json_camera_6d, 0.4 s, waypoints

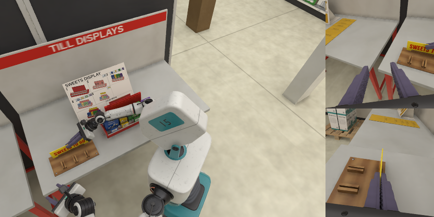R -566 222 1302, -76 65 8, -54 -68 50, 2. L -485 376 972, -75 3 66, 46 -69 56, 51. Base. Camera 2108, 5 -61 -79
{"right": {"position": [-0.566, 0.222, 1.302], "rotation": [-0.375, -0.334, -0.865, -0.536, -0.684, 0.496], "gripper": 0.002}, "left": {"position": [-0.485, 0.376, 0.972], "rotation": [-0.470, -0.725, -0.504, 0.457, -0.688, 0.563], "gripper": 0.051}, "base": [0.000, 0.000, 0.000]}

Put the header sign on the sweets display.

{"right": {"position": [-0.510, 0.101, 1.226], "rotation": [-0.396, -0.309, -0.865, -0.537, -0.686, 0.491], "gripper": 0.000}, "left": {"position": [-0.485, 0.376, 0.971], "rotation": [-0.471, -0.724, -0.504, 0.455, -0.689, 0.564], "gripper": 0.051}, "base": [0.000, 0.000, 0.000]}
